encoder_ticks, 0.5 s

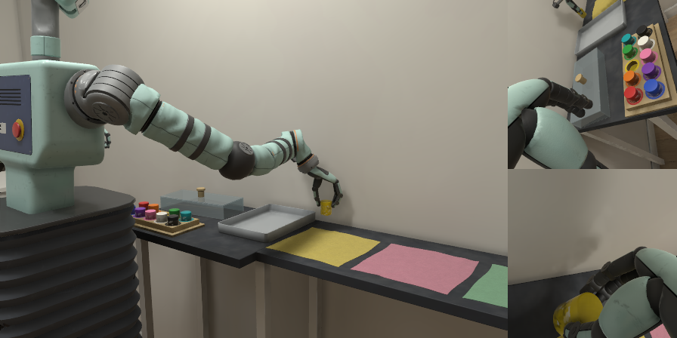R joints 49 34 -22 60 40 -96 98, 630 -390 78, 1 0 -100, 59 -81 0, 27, tips 13 18 105, 18 57 106, 3 57 106. L joints 3 48 29 137 133 -127 27, 301 312 233, 0 0 -100, -58 82 0, 81, tips 13 10 103, 18 -89 104, 3 -90 105. Torso joints 286. Base. Camera -512 -1113 429, 74 65 -18, 66 -75 -2
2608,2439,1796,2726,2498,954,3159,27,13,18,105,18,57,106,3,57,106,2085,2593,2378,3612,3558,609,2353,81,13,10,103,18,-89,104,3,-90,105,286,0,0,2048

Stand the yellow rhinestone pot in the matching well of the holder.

2490,2455,1839,3069,2613,714,3235,11,14,32,102,17,49,103,4,51,104,2086,2595,2378,3612,3558,609,2353,81,13,10,103,18,-89,104,3,-90,105,285,0,0,2048
